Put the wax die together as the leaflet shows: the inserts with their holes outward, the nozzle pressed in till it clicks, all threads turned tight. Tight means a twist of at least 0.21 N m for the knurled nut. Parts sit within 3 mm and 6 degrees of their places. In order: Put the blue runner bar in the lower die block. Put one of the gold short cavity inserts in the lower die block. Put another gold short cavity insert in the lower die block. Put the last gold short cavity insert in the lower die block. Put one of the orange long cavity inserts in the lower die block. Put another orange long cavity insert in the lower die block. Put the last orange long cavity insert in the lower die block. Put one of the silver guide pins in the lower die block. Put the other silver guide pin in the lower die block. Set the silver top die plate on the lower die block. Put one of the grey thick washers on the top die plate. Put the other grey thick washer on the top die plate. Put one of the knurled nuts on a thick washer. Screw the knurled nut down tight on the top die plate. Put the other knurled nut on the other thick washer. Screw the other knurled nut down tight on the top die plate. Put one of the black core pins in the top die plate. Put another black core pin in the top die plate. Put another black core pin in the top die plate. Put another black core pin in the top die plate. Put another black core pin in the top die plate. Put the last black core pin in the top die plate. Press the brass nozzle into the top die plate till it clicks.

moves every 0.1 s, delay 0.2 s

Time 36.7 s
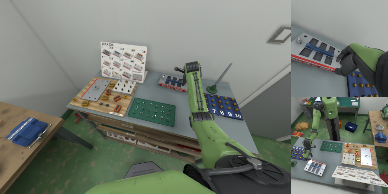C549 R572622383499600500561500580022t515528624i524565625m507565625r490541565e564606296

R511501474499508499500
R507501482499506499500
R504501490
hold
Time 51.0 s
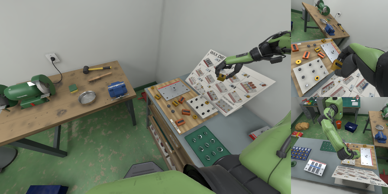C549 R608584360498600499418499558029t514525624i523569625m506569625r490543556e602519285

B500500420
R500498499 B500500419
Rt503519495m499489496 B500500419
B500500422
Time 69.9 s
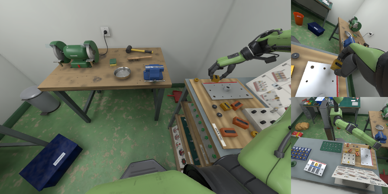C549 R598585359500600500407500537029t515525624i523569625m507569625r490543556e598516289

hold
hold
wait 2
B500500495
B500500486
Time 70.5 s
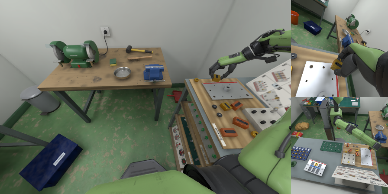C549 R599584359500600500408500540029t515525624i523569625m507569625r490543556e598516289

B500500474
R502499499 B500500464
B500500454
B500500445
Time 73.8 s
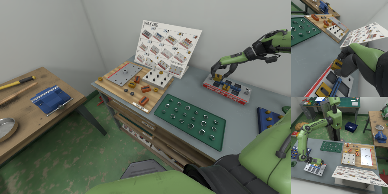C549 R603584361498600499415499552029t515526624i524569625m506569626r490543556e599517288

R506499503499509501500
R504499502500506501500
R502498501500503500500
hold
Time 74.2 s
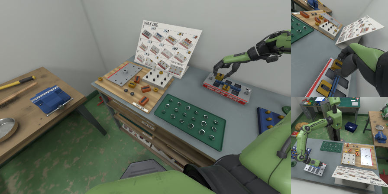C549 R606584362497600498422498563029t515526624i524569625m506569626r490543556e600518287

hold
R499499499500500500500
hold
R500494499e500495500
R500486500e500487500
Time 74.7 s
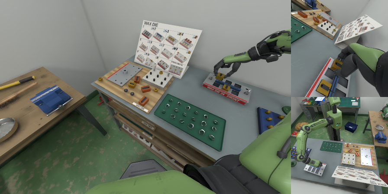C549 R606584362497600498422499563029t515526624i524569625m506569626r490543556e600518287

R499480500e500481500
R499480499e500481500
R499487499e500487500
R500495500
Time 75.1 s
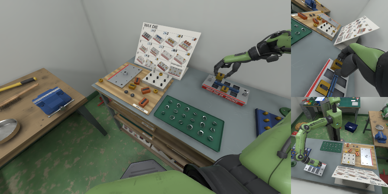C549 R606584362497600498422498563029t515526624i524569625m506569626r490543556e600517287

hold
hold
hold
Rt503519495i498490498
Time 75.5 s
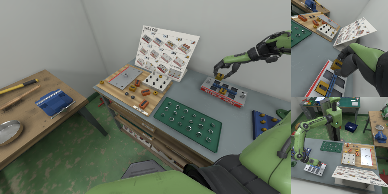C549 R606584362497600498423499563029t515526624i524569625m506569626r490543556e600519287

R500503499500501500500
R502511498500502500500
R504522497501503500500
R505530496501503499500
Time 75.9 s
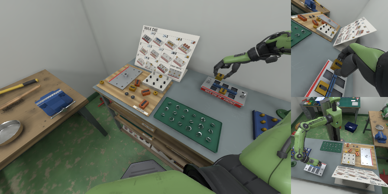C549 R606586362496600498423499564029t516525624i524569625m506569625r490543556e601519287

R505532496501503498500
R503529497502502498500
R501522498502501498500
R499514499501500498500t501520495i499490497
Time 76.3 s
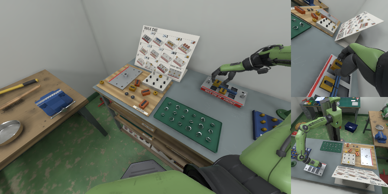C549 R608599361498600500426499567029t516525624i524569625m506569625r490543556e603524286

R499507500
hold
hold
hold
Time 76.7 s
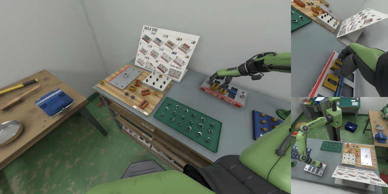C549 R608603360500600501426500567029t516525625i524569625m506569625r490543556e604525285

R500500500500500500500
R499501501501499499500
R499502500
R499501500500499499500
R499501500
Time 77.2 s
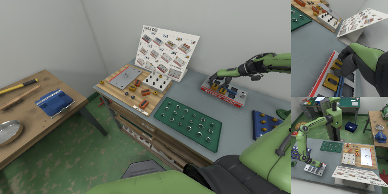C549 R608604360501600502425500567029t516525625i524569625m506569625r490543556e604525286

R499502500500499499500
R499504500500499498500
R499505500
R499505500500499499500
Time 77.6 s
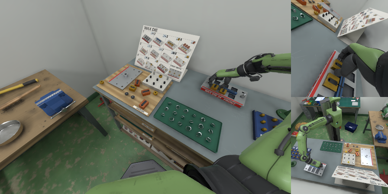C549 R608605360503600501425501566029t515525625i524569625m506569625r490543556e604525286

R499504499501499499500
R499505499t501521494
hold
R500500501500500500500
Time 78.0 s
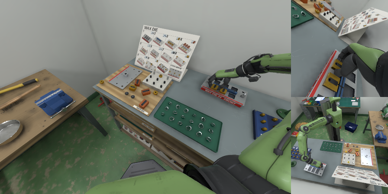C549 R608606361504600503424502565029t515525625i523568625m506568625r490543556e604525287

R501500500499500500500
hold
hold
hold
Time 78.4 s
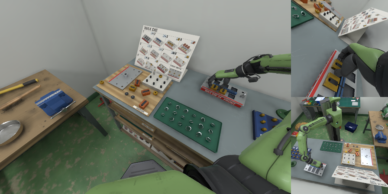C549 R608606361504600502424502565029t515525625i524569625m506569625r490543556e603525286

hold
R499501500500500500500t501519495i500492498m500491497
Rt500509498i500496499m500496499
R500500499t500499500i500501500m500501500
Rt500498500i500502500m500502500
Rt500497500i500503500m500503500
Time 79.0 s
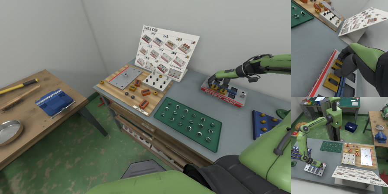C549 R608606361504600502424502565030t515524625i524569625m506569626r490543556e604525286

Rt500497500i500504500m500504500
Rt500497500i500504500m500504500
Rt500497500i500504500m500504500
Ri500503500
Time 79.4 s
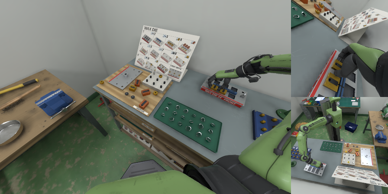C549 R608606360504600502424502565036t515521625i524573625m506573625r490543556e604525286

Rt500497500
Ri499502501
Rt501497500
Rt501497500
R500501500t501497500i500501500m500499500
Rt500497500
hold
